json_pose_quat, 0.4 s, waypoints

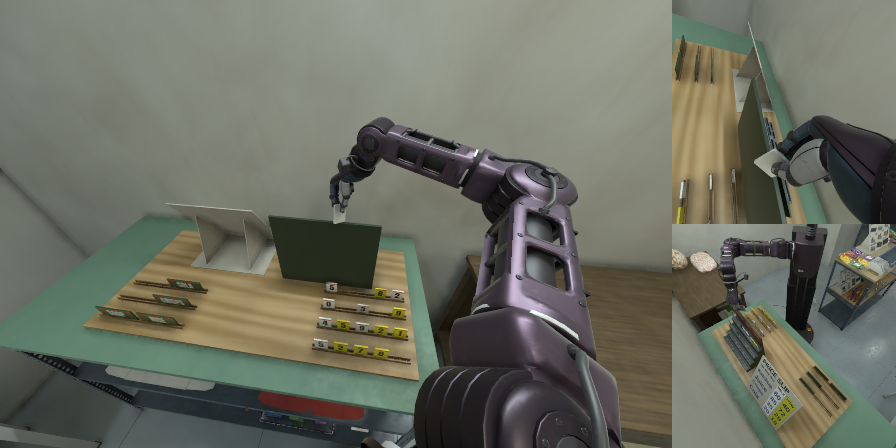R 497 -347 353, -18 14 -97, 98 1 -18, 0, tips 13 33 104, 20 46 105, 6 46 105, -8 36 47, -18 35 43. Base. Camera 120 -55 682, 63 -46 -63, -59 -81 0
{"arm": {"position": [0.497, -0.347, 0.353], "rotation": [0.114, -0.704, -0.701, 0.013], "gripper": 0.000, "thumb": [0.013, 0.033, 0.104], "index": [0.020, 0.046, 0.105], "middle": [0.006, 0.046, 0.105], "ring": [-0.008, 0.036, 0.047], "little": [-0.018, 0.035, 0.043]}, "base": [0.000, 0.000, 0.000]}

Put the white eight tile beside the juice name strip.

{"arm": {"position": [0.575, -0.368, 0.318], "rotation": [0.111, -0.869, -0.482, 0.005], "thumb": [0.014, 0.041, 0.101], "index": [0.019, 0.042, 0.103], "middle": [0.005, 0.042, 0.103], "ring": [-0.008, 0.035, 0.048]}}
